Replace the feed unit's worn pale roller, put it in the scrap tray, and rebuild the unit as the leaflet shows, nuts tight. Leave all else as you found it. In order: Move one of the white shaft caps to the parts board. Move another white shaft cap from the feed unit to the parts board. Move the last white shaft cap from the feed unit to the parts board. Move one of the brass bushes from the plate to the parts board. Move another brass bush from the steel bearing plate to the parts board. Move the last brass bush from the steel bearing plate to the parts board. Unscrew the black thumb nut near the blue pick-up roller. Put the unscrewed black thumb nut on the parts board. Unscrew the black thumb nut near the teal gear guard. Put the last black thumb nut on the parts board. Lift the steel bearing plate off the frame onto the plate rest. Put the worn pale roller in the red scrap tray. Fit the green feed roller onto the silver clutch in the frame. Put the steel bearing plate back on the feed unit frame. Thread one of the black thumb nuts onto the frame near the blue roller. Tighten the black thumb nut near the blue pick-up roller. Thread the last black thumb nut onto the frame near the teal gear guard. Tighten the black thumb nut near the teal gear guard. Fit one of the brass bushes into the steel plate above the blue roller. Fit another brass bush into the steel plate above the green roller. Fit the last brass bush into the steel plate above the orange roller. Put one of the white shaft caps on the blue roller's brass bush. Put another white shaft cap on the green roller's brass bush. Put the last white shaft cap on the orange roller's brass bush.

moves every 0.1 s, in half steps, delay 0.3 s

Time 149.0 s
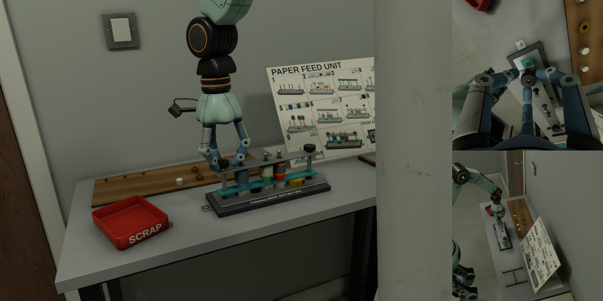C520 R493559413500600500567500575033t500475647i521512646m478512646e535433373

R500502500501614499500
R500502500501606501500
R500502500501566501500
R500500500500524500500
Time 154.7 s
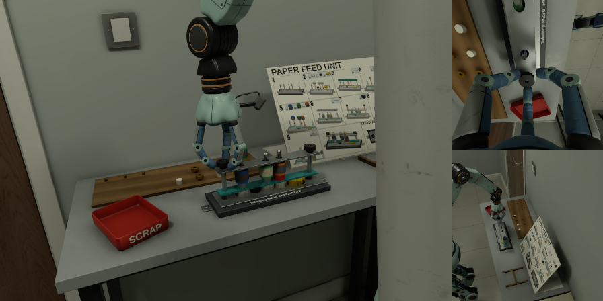C520 R493559413500600500452500412031t500477646i522512646m481511645e535433373

R500500500500614500500t500499501
R500500500500612500500
R500498500500612500500
R500500500500614500500
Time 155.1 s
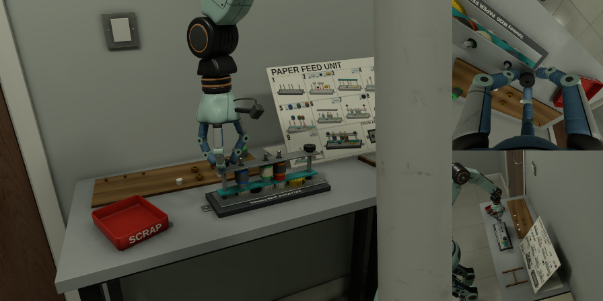C520 R493559413500600500405500469032t500476646i522512646m480512646e535433373

R500500500500614500500m499500501
R500500500501614501500
R500500500501612501500
R500500500500612500500
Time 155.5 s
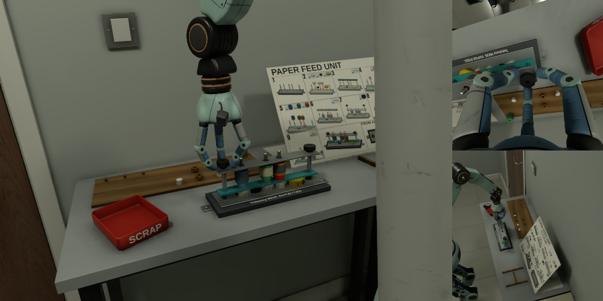C520 R493559413500600500414500552033t500475647i522512646m479512646e535433373

R500500500500614500500
R500500500500614500500
R500500500500614500500
R500500500500614500500
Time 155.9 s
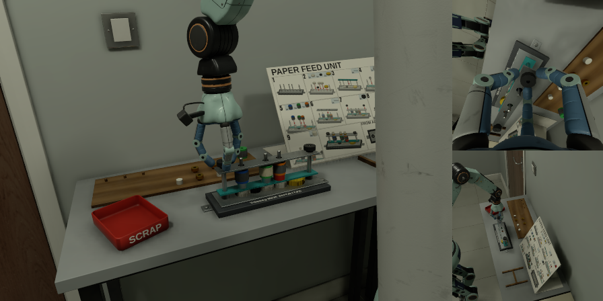C520 R493559413500600500483500598034t500475647i522512646m478512647e535433373

R500500500501614501500
R500500500503612500500
R500500500501614499500
R499500499500614500500
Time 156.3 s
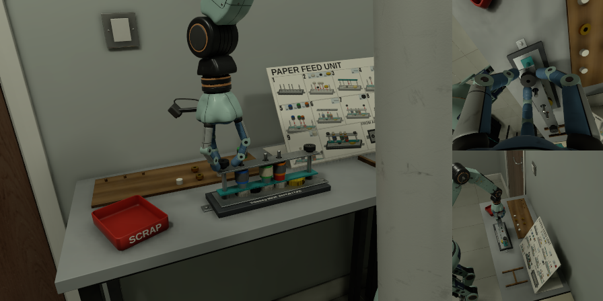C520 R493559413500600500563500577034t500475647i522512646m479512647e535433373

R500500500500614500500
R500500500500610500500
R500500500500576500500
hold
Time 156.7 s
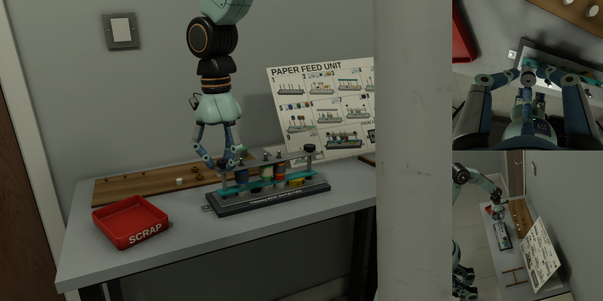C520 R493559413500600500600500502034t500475647i522512646m479512647e535433373

R500500500500506500500
hold
hold
R500500500500496500500t500504500i497499500m504498500
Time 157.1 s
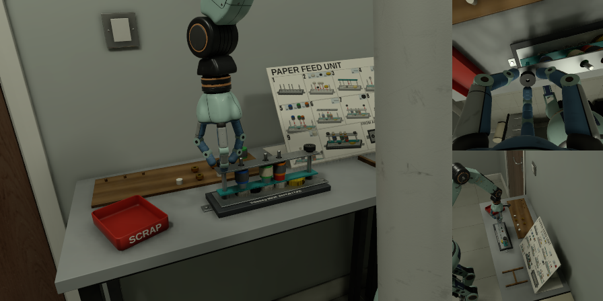C520 R493559413500600499591500459034t500475647i522512646m479512647e535433373

R500500500500492500500t500506500i496498500m505497500
R499500501500490500500i496498500m505497500
R499500501500482500500i496498500m505497500
R500500500500444500500t500502499i499500499m502499499
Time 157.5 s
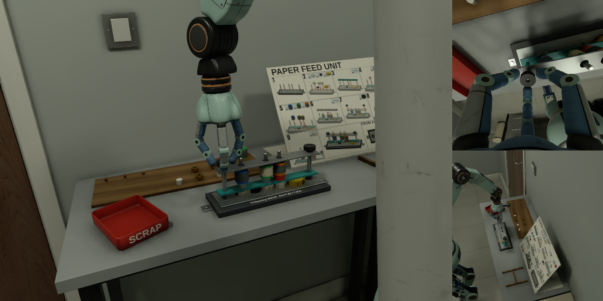C520 R493559413500600499592500460030t500477647i521512647m480511647e535433373

R501500499500404500500t500506498i493496497m508496496
R500500500500388500500t500511495i487492493m515493492
R500500500500384500500t500514493i484489491m518491490
R500500500500382500500t500513494
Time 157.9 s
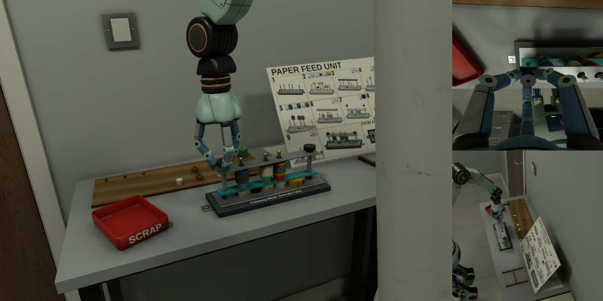C520 R493559413500600500600500491025t500480647i519511647m483509647e535433373

R500500500500382500500
R499498501500382500500
R499498501499382499500m517492491
R499500501499382499500
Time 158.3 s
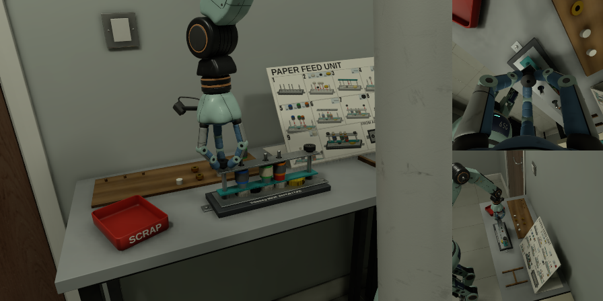C520 R493559413500600500571500571021t500482646i517511646m484509646e535433373

R499500501499382501500
R497498500499382501500
R497498500500382500500i487489492
R497500500500382500500
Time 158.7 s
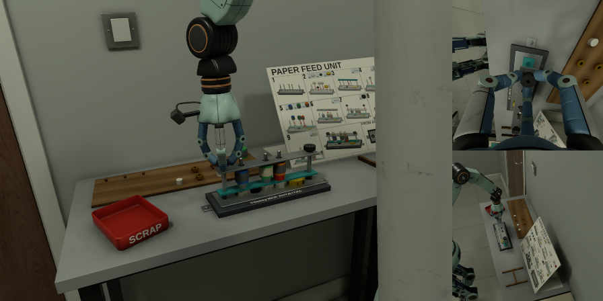C520 R493559413501600500489500599021t500482646i517511646m484509646e535433373

R499498499499382499500
R499498499499382499500
R497500497500382500500
R497498497500382500500
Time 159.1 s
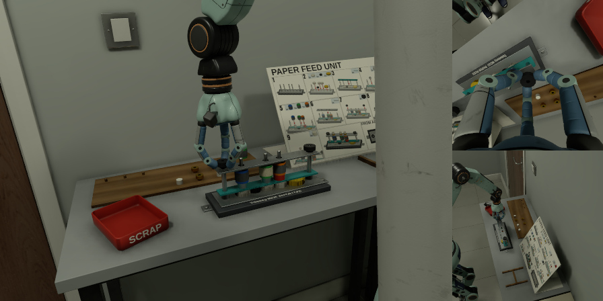C520 R493559414500600500416500555021t500482646i517510646m484509646e535433373

R499498499499382499500
R499500499499382499500i487490493m518493491
R500500497497382500500
R500500497499382501500
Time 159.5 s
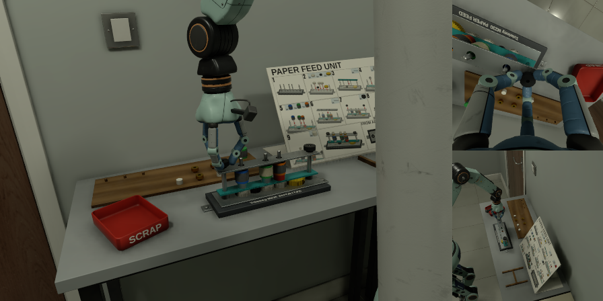C520 R493559414500600500405500469021t500482647i517509645m484509646e535433373

R500500497500390500500
R500498497500430500500i484492492m515491491
R501496499500476500500
R501494499
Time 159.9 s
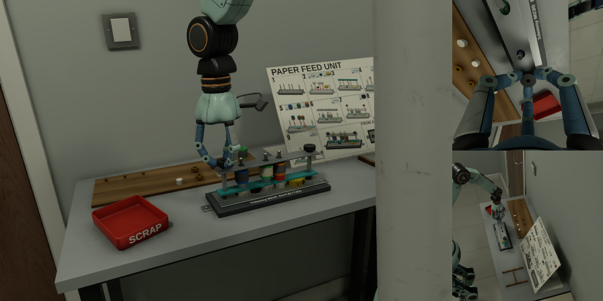C520 R493559414500600500464500407021t500482646i519508646m485510646e535433373

R501494499t500511495i486494494m512493494
R501496499t500509496i489495495m510494495
Rt500510495i487494494m512493494
Rt500512495i486492493m514492493
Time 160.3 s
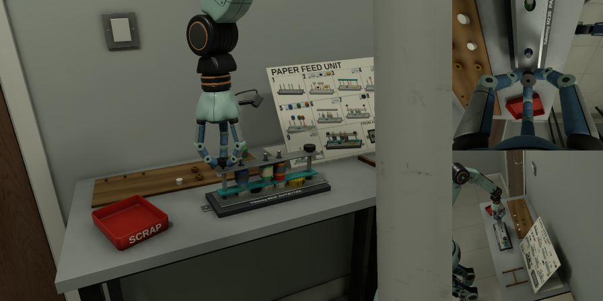C520 R493558414500600500483500401021t500482647i518509646m485509646e536433372

Rt500513494i484491492m516492491
R501496499
R501480499
R497464500499506499500i485492492
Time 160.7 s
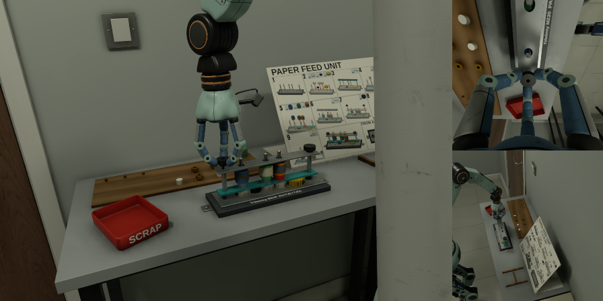C520 R493558414500600500483500401022t500481646i518509646m485509646e536432372

R488454508500528500500t500511495i487493493m513493493
R474456517500550500500t500509496i489494495m510494495
R454480526500560500500i488494494m511493494
R439510533500560500500t500511495i486493493m512492493
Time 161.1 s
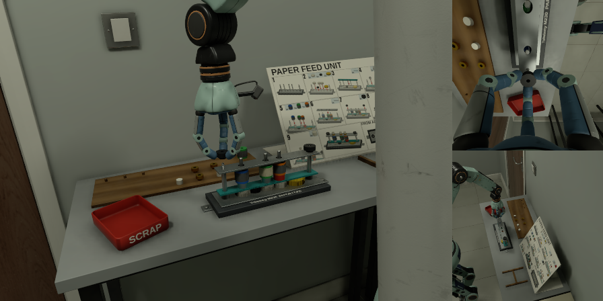C520 R492553414500600500479500402021t500482646i518509646m485509646e537431370

R425526542500562500500t500512494i485492492m514491492
R417534548500568500500t500513494i484491492m515491492
R413536550500570500500
R413536550501570501500
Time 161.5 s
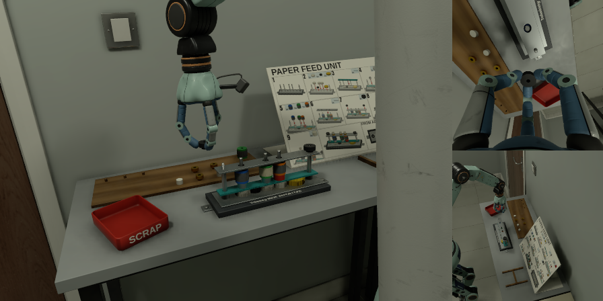C520 R481550419500600500439500421022t500482646i518510646m485509646e534433372

R417536548503570503500
R422542545501570501500
R439554536501568501500
R458564524501564501500
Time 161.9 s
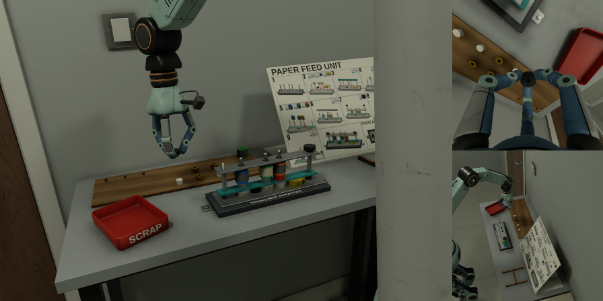C520 R462558430501600499407500463021t500482646i518510646m485509646e520449381

R478558512503548503500
R492548506503528503500
R499538501501512501500t500511495i487493493m513493493
R500532500t500509496i489494495m510494495
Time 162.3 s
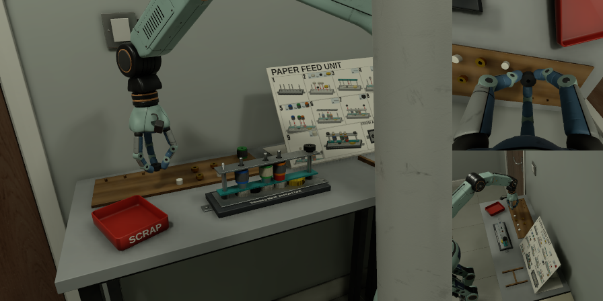C520 R450570436501600499401501511021t500482646i518510646m485509646e510466387

R500530500
R500526500
R501516499
hold
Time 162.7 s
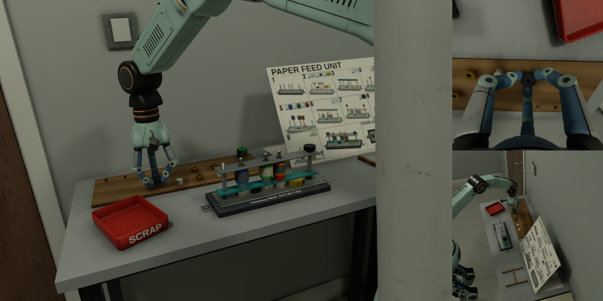C520 R450578437500600500402500519022t500482646i518510646m484509646e508472388

Ri488493494m511493494
Rt500510495i486492493m513492493
Rt500508497i489494495m511494495
R500502500500498500500t500503499i496498499m504498499
R500500500500496500500t500499500i501501500m499501500
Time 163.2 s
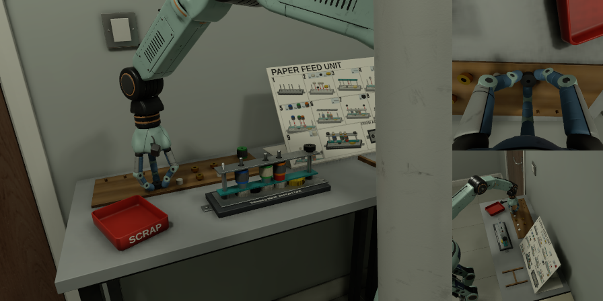C520 R450580436500600500402500519022t500482646i518510646m484509646e507474389

R500500500500496500500t500497500i503502500m497502500
R500500500500496500500t500495500i505502500m496503500
R500498500500494500500t500494500i505503500m494503500
R499492501i502501500m496502500
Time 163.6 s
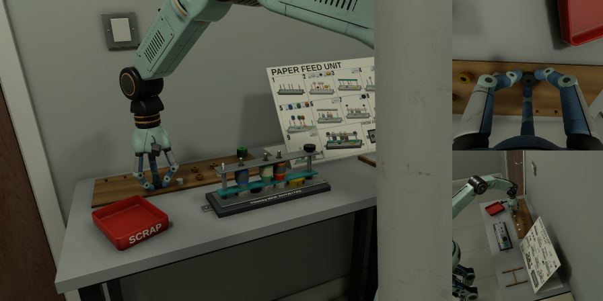C520 R450580436500600500402500517025t500480647i519511646m483510647e508474389

R500478500500498500500
R503460500500506500500
R511440500500542500500
R525430499500582500500
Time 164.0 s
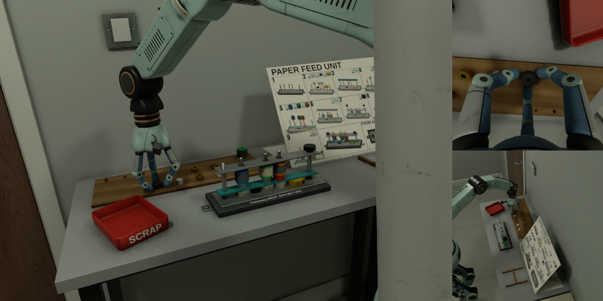C520 R450579437500600500401500514036t500474647i523513646m478513647e508473389

R551438495500602500500
R575456493500606500500
R590470494500606500500
R599474493499608499500
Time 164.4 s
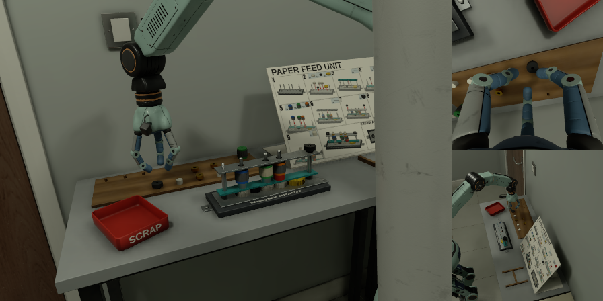C520 R454566436499600500415499553036t500474646i523513646m478513647e511465387

R603476492499610499500
R604478490499610499500
R604478490500608500500
R606476492500610500500
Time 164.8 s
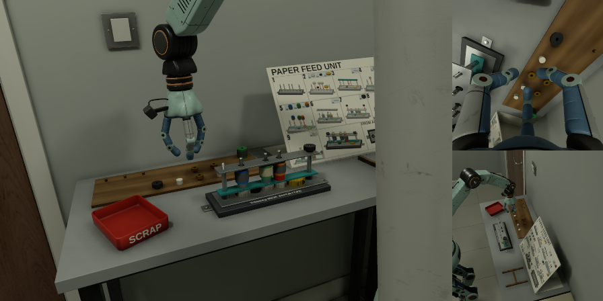C520 R474559435500600500481500598036t500474646i523513646m478513647e523450384

R603476492499610499500
R603476492499610499500
R603478492500608497500
R606476492500610497500
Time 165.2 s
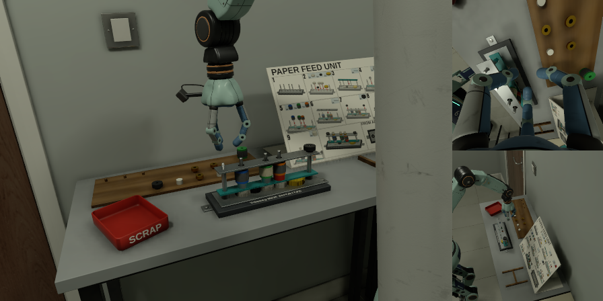C520 R497554434499600500560500580036t500474646i523513646m478513647e536438381

R604476490499610499500
R603478492500610500500
R593482494500600497500
R580488493500592497500
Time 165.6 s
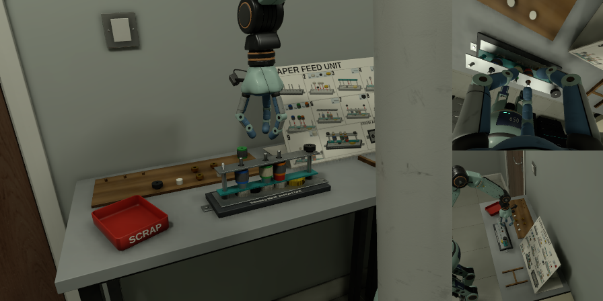C520 R520549433499600500599501510036t500474646i523513646m478513647e548430375

R565510495500594497500
R547534497499592499500
R523548499499562499500
R506550500501528499500
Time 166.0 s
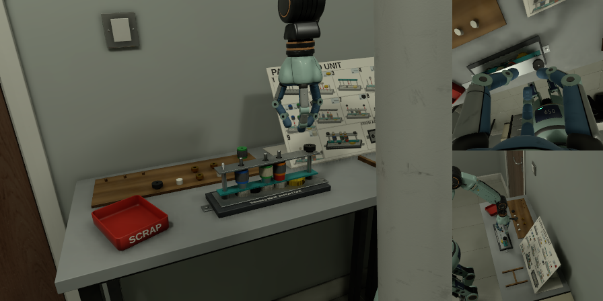C520 R540546431499600500580501439036t500474646i523513646m478513647e557425370

R500544500501508499500
R500538500
R500522500
hold
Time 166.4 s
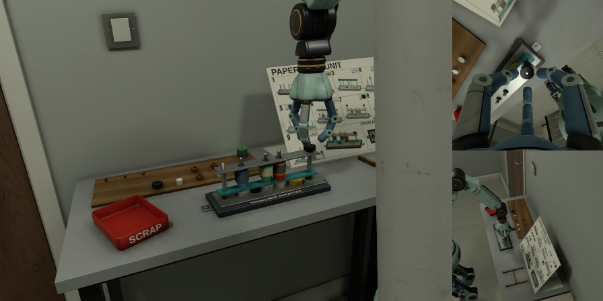C520 R544556431500600500550500414036t500474646i523513646m478513647e558428375

hold
R500500503500496500500t500505500i496498500m504498500
R500500506500494500500
R500500503500494500500t500505500m504498500
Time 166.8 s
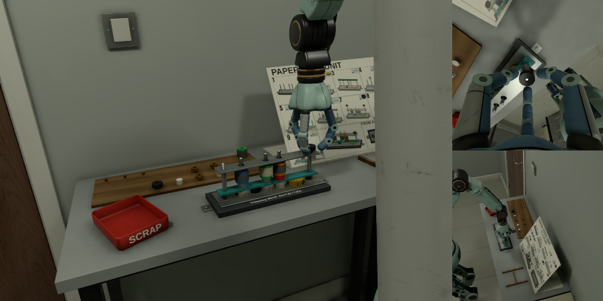C520 R544560431500600500550500414036t500474646i523513646m478513647e557430379

R500500500500492500500t500505500i496498500m505497500
R500500500500490500500t500505500
R500500500500482500500t500499500i496498500m505497500
R500500500500444500500t500503499i497498499m503498499
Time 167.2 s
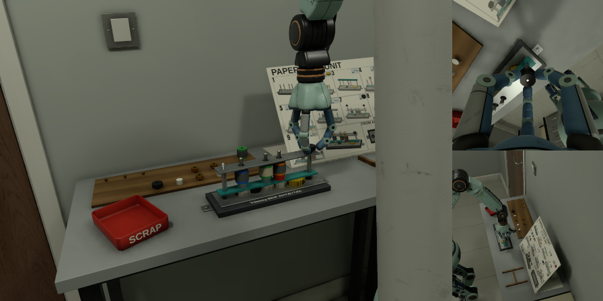C520 R544560432500600500554500416027t500479647i519511646m481511647e557430379

R500500500500406500500t500508496i492494496m510495495
R500500500500388500500t500514494i486490492m515493491
R500500500500386500500t500514493i485489491m517492490
R500500500499384501500
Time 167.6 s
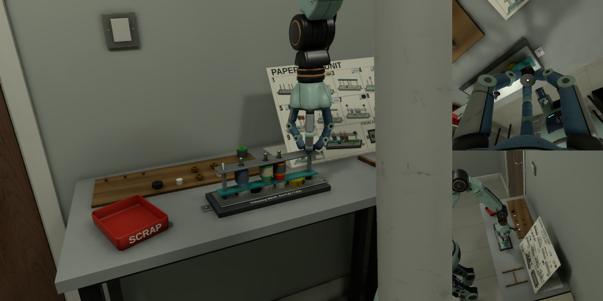C520 R544560432500600500578500437024t500480647i517511647m483509647e557430379

R500498500497384500500t500513494i485489491
R499498501500384500500
R499500501500386500500
R500498500500386500500
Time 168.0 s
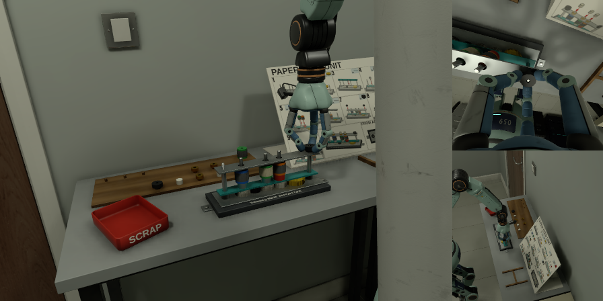C520 R544560432500600500598500518021t500482646i517511646m484509646e557430379

R499498501500386500500
R497498500500386500500i486488492m517492491
R497498500499384499500
R497498500497386500500
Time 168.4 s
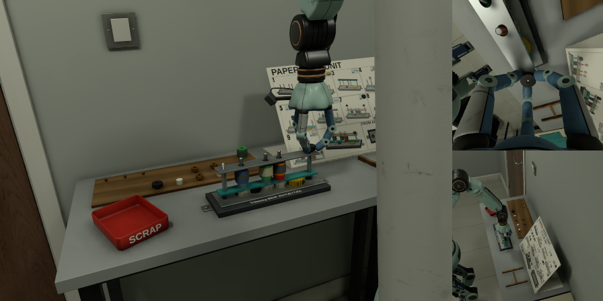C520 R544560432500600500550500587021t500482646i516511646m484509646e557430379

R497498500499384501500
R499498499500384500500
R499498499500384500500
R499498499499386499500i487488492m518493491
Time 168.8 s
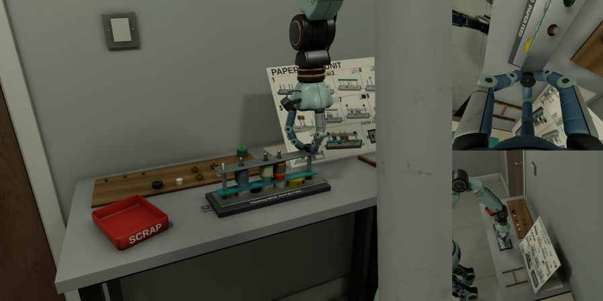C520 R544560432500600500467500594021t500481646i516511646m483509646e557430379

R499498499499384499500
R497498497500384500500
R497498497499384501500
R500498497499386499500
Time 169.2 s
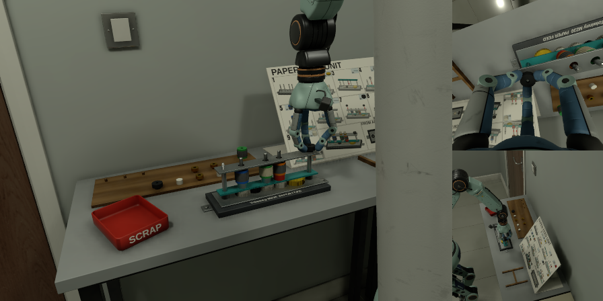C520 R544560432500600500406500535021t500481646i516510646m484509646e557430379

R500498497499386499500
R500498497500386500500
R500498497500386500500
R500498497499386499500
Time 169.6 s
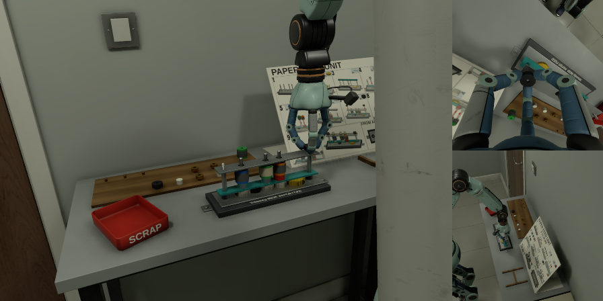C520 R544560432500600500413500451021t500481646i517510646m484509646e557430379

R500498497499392499500
R501498499499432501500
hold
hold
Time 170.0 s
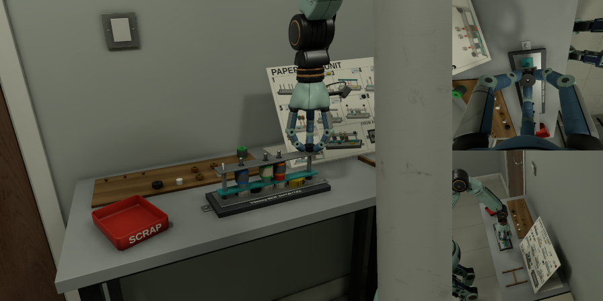C520 R544560432501600500481500402021t500481646i517509646m485509646e556430379

hold
R501498499500504500500t500507497i492494496m508496496
R501498499500508500500t500499500i499500500m501500500
R501500499500518500500t500498500i502501500m498501500
R500500500500532500500t500496500i503502500m497502500
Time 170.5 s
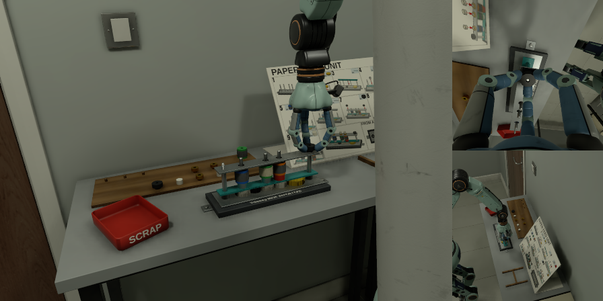C520 R544560432500600500501500400021t500481646i518509646m485509646e557430379

R500500500501566499500i504502500m497502500
R500500500501598499500i502502500
R500500500500614500500t500499500i501501500m497502500
R500500500500616500500t500499500
